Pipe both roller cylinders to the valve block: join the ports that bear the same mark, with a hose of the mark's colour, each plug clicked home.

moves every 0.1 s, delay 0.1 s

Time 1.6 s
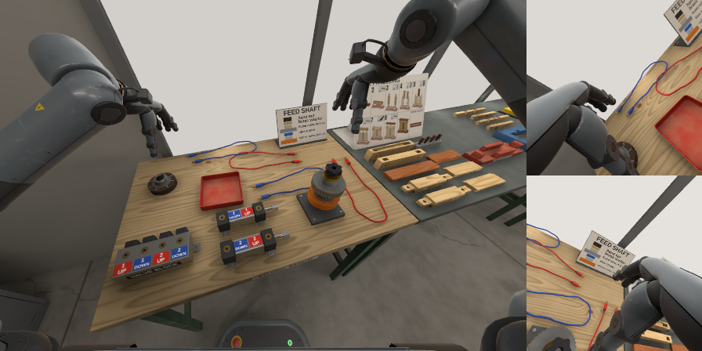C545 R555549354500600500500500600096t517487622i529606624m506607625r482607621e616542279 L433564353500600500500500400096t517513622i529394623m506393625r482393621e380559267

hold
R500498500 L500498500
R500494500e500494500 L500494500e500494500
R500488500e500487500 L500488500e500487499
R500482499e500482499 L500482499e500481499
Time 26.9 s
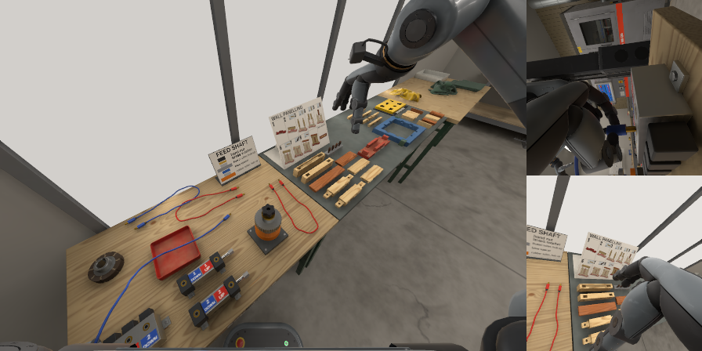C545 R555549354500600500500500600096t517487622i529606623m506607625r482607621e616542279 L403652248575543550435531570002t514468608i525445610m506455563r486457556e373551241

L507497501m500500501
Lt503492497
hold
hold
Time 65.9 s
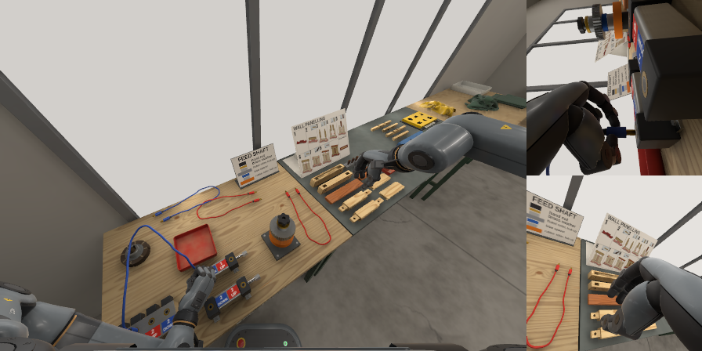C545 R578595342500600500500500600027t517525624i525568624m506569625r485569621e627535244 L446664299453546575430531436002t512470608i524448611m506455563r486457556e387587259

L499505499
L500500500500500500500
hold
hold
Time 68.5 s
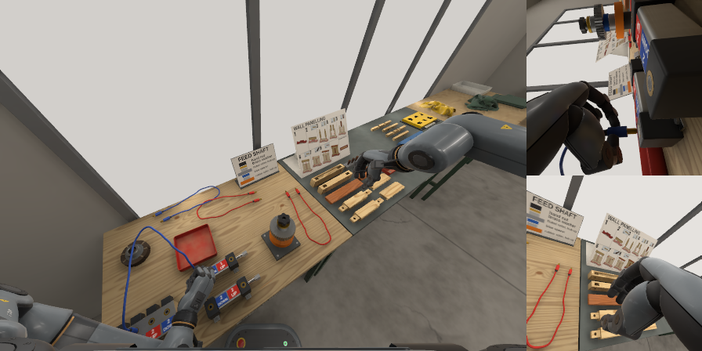C545 R578595342500600500500500600027t517525624i525568624m506569625r485569621e627535244 L446663298453546575430532436002t514470608i524448611m506455563r486457556e387586258

L500503499499500500500
L500502498
L500501497
L501500496
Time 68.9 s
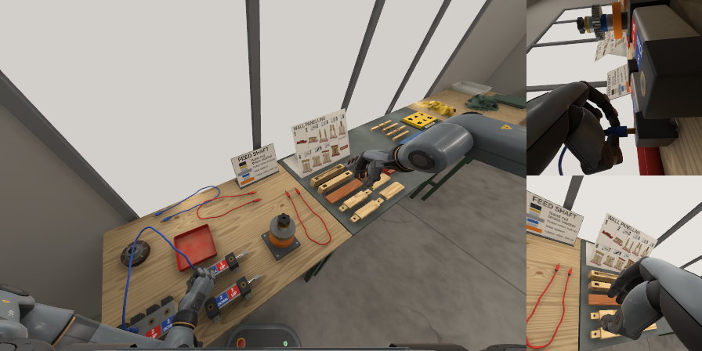C545 R578595342500600500500500600027t517525624i525568624m506569625r485569621e627535244 L446664298453547575430531436002t514470608i524448611m506455563r486457556e387587258

L501501497
hold
hold
L501501499t502492497i499510494
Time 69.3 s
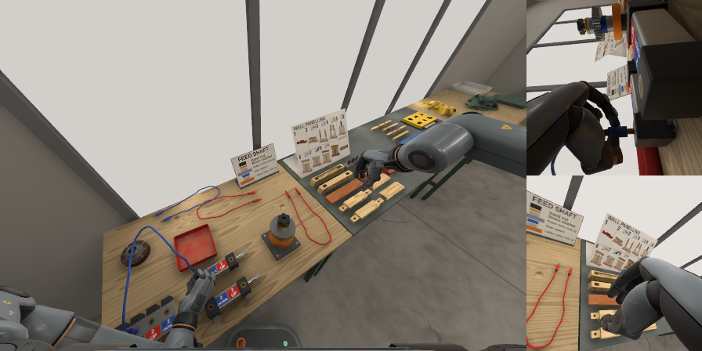C545 R578595342500600500500500600027t517525624i525568624m506569625r485569621e627535244 L446664297453547575430531436002t514470608i524448611m506455563r486457556e387588258

L501502498i499511493
L500502499t503490496i499512492
L499502501t504489495i499513491
Lt505487494i499515489
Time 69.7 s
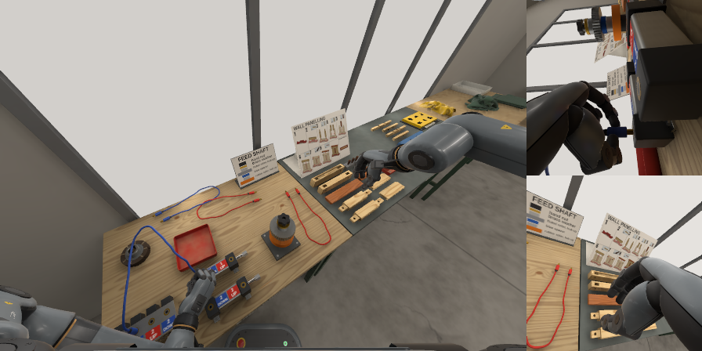C545 R578595342500600500500500600027t517525624i525568624m506569625r485569621e627535244 L446665297453547575430531436002t513470608i524448611m506455563r486457556e387588257

Lt506486494i499516489
Lt506485493i499517487
hold
hold
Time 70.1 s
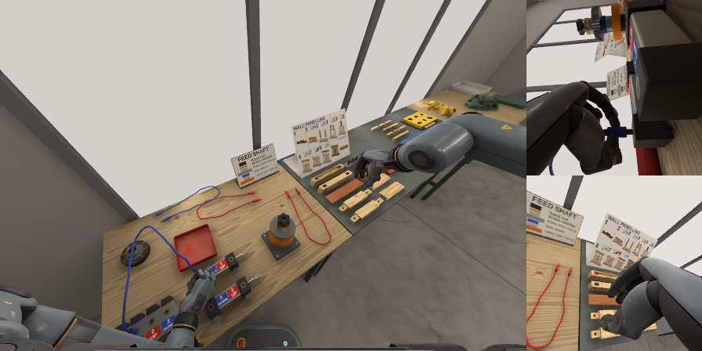C545 R578595342500600500500500600027t517525624i525568624m506569625r485569621e627535244 L446665297453547575430531436002t513470608i524448611m506455563r486457556e387588258

hold
hold
hold
L499501501i499516488
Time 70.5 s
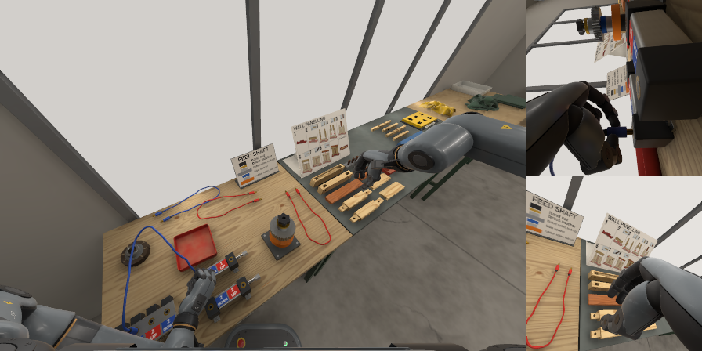C545 R578595342500600500500500600027t517525624i525568624m506569625r485569621e627535244 L446665297453547575430531436002t513470608i524448611m506455563r486457556e387588258

Lt506486494
L499501500
L499502500
hold
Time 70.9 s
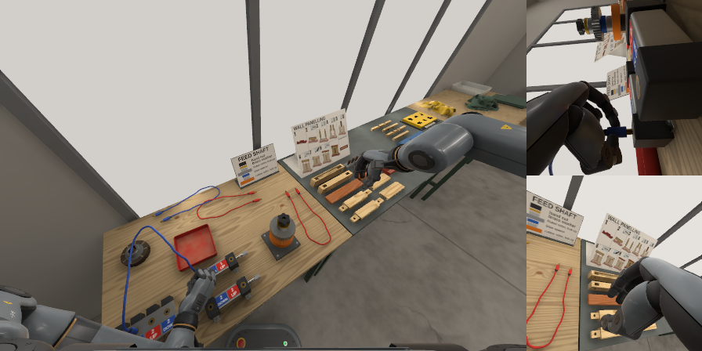C545 R578595342500600500500500600027t517525624i525568624m506569625r485569621e627535244 L446665297453547575430531436002t513470608i524448611m506455563r486457556e387588258

L499503501t505487494i499515489
hold
hold
hold
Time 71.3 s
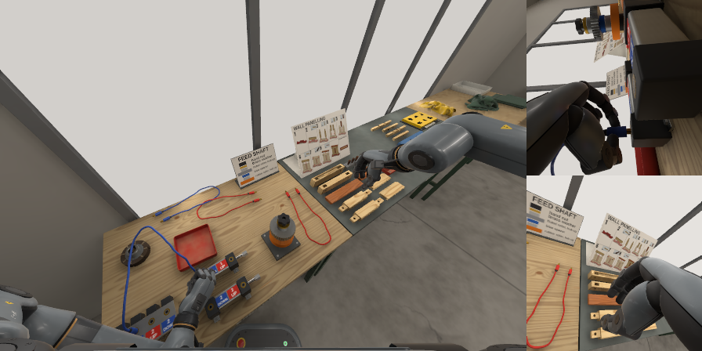C545 R578595342500600500500500600027t517525624i525568624m506569625r485569621e627535244 L446665297453547575430531436002t514470608i524448611m506455563r486457556e388588258

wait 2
Lt502493497i499508495
L500500500t501500500i500501500
Lt500501500i500499500
L499499500t500502500i500498500
